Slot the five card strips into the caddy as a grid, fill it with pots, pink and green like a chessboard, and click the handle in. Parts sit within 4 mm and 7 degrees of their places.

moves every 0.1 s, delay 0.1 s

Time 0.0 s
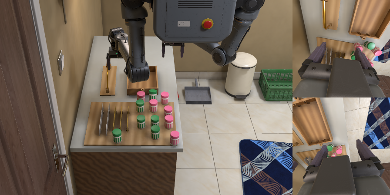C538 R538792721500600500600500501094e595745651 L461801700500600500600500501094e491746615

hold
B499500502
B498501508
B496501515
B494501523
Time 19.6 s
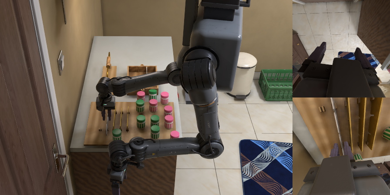C538 R449836632500600500600500501020e537763634 L474823509500600500520500598094e564768520

R500515500
R500509500
hold
hold
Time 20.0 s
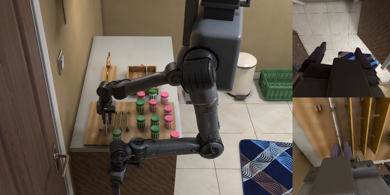C538 R449841632500600500600500501020e536762633 L474823509500600500520500598094e564768520

R500500500500501500480
R500500500
hold
hold
hold
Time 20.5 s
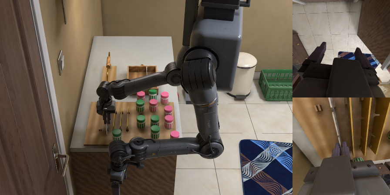C538 R449841632500600500600500500003e536762633 L474823509500600500520500598094e564768520

hold
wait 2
R500491500
R501480502
R504470510
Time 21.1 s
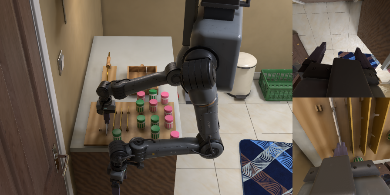C538 R449839632500600500600500500002e536763633 L474823509500600500520500598094e564768520

R509466520
R514472533500499500500
R518482543
R520491548
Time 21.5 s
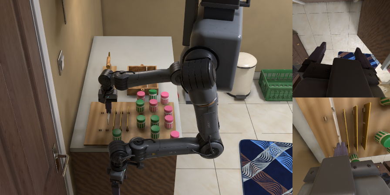C538 R453826640499600500600500501002e542765639 L474823509500600500520500598094e564768520

R520496549
R520498549
R520499549
R520499548
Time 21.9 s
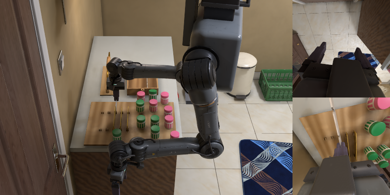C538 R462823662500600500600500501002e550767644 L474823509500600500520500598094e564768520

R520498549
R520498549
R520499549500499500500
R520499548
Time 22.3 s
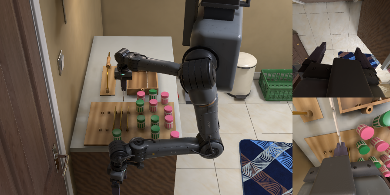C538 R470823684500600500600500501002e553768648 L474823509500600500520500598094e564768520

R520498548
R520498549
R520499549
R520502548
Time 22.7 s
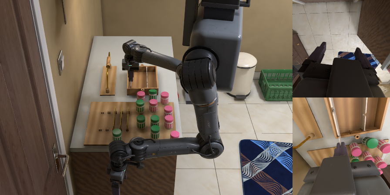C538 R480822705500600499600500502002e553767652 L474823509500600500520500598094e564768520

R519505545
R513509532501499500500
R507511518
R503508506
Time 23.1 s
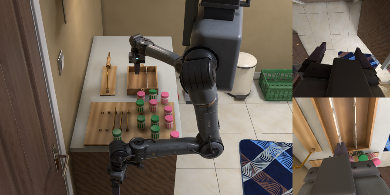C538 R487824724500600500600500503002e550765659 L474823509500600500520500598094e564768520

R500503501
hold
hold
hold
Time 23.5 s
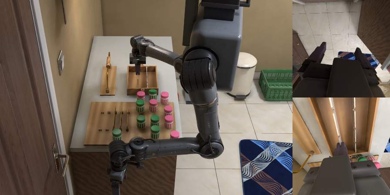C538 R488827726500600500600500503002e550765660 L474823509500600500520500598094e564768520

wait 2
R500503498
R500506496
R500508496
R500509498
R500510500
